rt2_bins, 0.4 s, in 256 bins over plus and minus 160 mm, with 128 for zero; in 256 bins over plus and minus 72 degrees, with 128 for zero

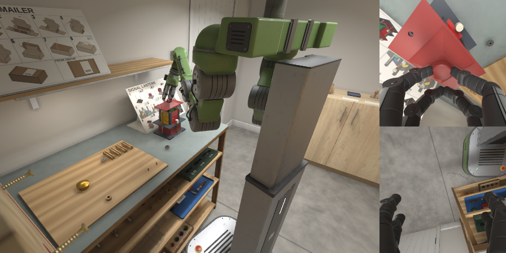R 164 -464 89, 0 0 -100, 0 100 0, 126, tips 18 -74 147, 18 74 147, -18 74 147, -18 -74 147. L 581 38 229, 16 27 -95, -87 50 0, 23, tips 18 18 146, 18 -22 146, -18 -3 146, -18 7 146. Base. Camera -328 650 635, 66 -58 -48, -65 -76 3

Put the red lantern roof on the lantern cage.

0 128 128 128 128 128 128 0 128 128 128 128 128 128 128 128 128 128 128 128 128 128 126 128 128 128 238 128 128 128 128 128 128 128 128 128 128 128 128 128 128 128
